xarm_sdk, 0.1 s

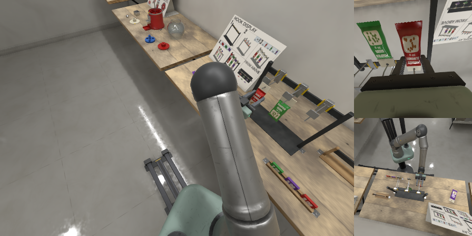R 600 94 169, 86 -48 15, 49 87 0, 42. Base. Camera -5 185 694, 49 28 -83, 49 -87 0
arm.set_servo_cartesian([600.1, 94.1, 169.0, 0.8, 81.4, -28.5])
arm.set_gripper_position(327)
base.move(0.0, 0.0, 0.0)

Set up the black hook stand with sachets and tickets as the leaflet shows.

arm.set_servo_cartesian([610.9, 87.8, 168.3, 0.0, 77.3, -29.3])
arm.set_gripper_position(311)
